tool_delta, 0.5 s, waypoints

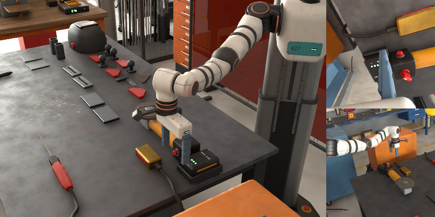R 1 646 921, -1 100 0, -52 0 85, 96. Camera 776, -1 50 87, 100 2 0

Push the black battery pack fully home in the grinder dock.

done
